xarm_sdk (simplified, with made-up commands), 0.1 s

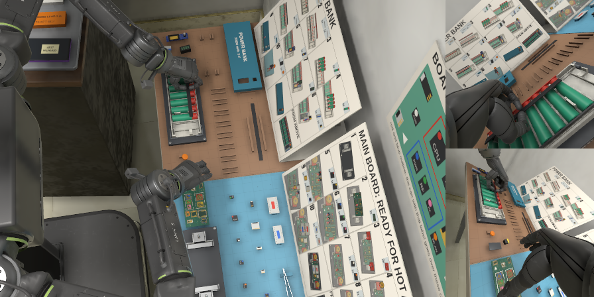R 412 27 935, 0 0 -100, 76 65 0, 81, tips 13 -10 103, 18 89 104, 3 90 105, -10 90 102, -24 88 86. L 455 312 879, 7 -7 -100, -100 7 -7, 0, tips 15 -30 90, 16 -47 91, 5 -38 54, -8 -35 48, -18 -34 44. Base. Camera 417 -417 2140, 7 39 -92, 99 -16 1
right.set_servo_cartesian([412.4, 27.5, 935.4, 179.8, -0.1, 130.3])
right.set_gripper_position(850)
right.move_thumb(12.6, -10.4, 103.3)
right.move_index(17.7, 89.0, 104.3)
right.move_middle(3.4, 89.6, 105.3)
right.move_ring(-10.5, 89.9, 102.2)
right.move_little(-23.6, 87.9, 85.7)
left.set_servo_cartesian([455.4, 312.2, 879.2, -176.0, -3.9, -94.0])
left.set_gripper_position(1)
left.move_thumb(15.3, -29.6, 89.8)
left.move_index(16.0, -47.0, 91.4)
left.move_middle(5.4, -37.6, 54.1)
left.move_ring(-8.1, -34.9, 48.0)
left.move_little(-18.1, -34.2, 43.8)
base.move(0.0, 0.0, 0.0)

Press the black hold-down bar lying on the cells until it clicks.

right.set_servo_cartesian([412.4, 27.3, 935.5, 179.8, -0.1, 130.3])
right.move_thumb(12.5, -10.3, 103.3)
right.move_index(17.8, 89.0, 104.3)
right.move_middle(3.3, 89.6, 105.3)
right.move_ring(-10.6, 89.9, 102.2)
right.move_little(-23.7, 87.8, 85.8)
left.move_thumb(15.3, -30.6, 89.8)
left.move_index(16.0, -46.0, 91.4)
left.move_middle(5.4, -37.6, 54.0)
left.move_ring(-8.2, -34.7, 48.2)
left.move_little(-17.9, -34.2, 43.7)
base.move(0.1, 0.2, 0.0)
